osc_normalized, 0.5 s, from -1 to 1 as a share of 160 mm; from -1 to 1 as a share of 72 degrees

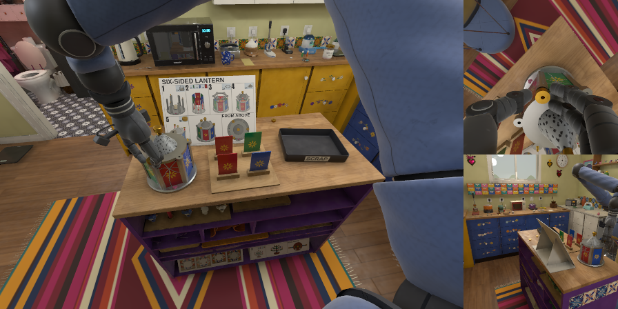R 571 156 167, 10 -4 -99, 76 65 5, 28, tips 0 -26 177, 15 24 178, -15 24 178. Camera 138 -17 554, 72 -13 -68, -18 -98 0

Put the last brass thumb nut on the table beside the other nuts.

[0.000, 0.000, 0.000, 0.000, 0.000, 0.000, 0.77, 0.000, 0.033, 0.004, 0.000, -0.030, 0.001, 0.000, -0.026, 0.000]
